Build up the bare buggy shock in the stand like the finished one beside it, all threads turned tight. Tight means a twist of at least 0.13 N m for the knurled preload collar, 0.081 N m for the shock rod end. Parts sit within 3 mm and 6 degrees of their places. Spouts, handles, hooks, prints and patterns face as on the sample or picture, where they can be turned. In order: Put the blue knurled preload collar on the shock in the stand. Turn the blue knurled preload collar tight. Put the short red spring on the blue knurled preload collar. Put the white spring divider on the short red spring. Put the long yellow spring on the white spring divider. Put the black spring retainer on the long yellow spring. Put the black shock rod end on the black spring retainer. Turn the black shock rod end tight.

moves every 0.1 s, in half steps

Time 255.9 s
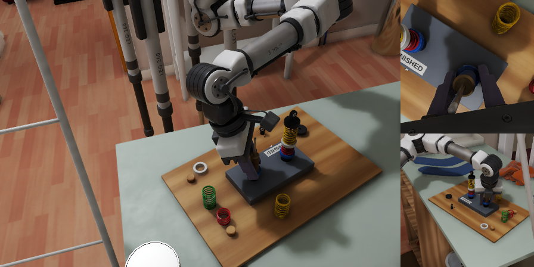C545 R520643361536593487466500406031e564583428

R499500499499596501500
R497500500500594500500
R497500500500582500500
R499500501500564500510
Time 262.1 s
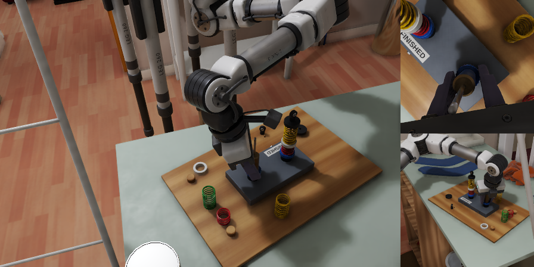C545 R520643361537593497491500400032e562583426

R499500499500594500500
R499500499500596500500
R499500499500594500500
R499500499500580500500
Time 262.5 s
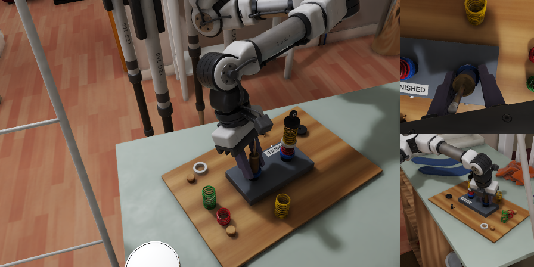C545 R519643361526593473428500430032e572585436

R500500500500562500510
R500500500500538500509
hold
R501500501500486500500
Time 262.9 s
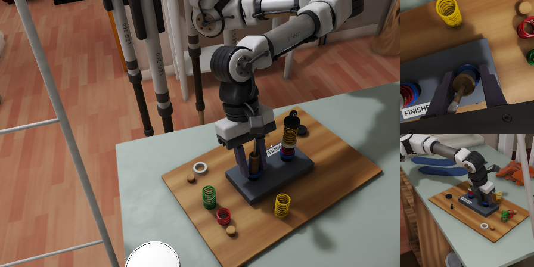C545 R519643361517593467410500456041e576588441

R501500501500460500500
R500502500500436500500
R500500500500420500500
R501500501500410500500e457488452
